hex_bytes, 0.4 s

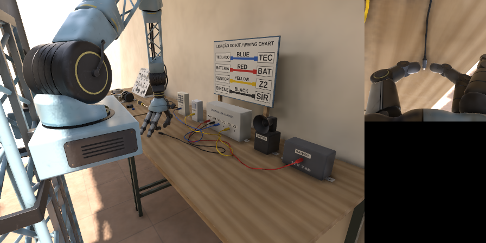R -133 409 1051, 0 100 1, -62 1 -79, 20, tips 0 -23 158, 30 125 157, 0 20 160, -30 125 157. Camera 451, -2 34 94, 100 5 0

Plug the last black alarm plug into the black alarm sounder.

7F47FF8837D281F7F3DEC800800800800800800800800800800800800
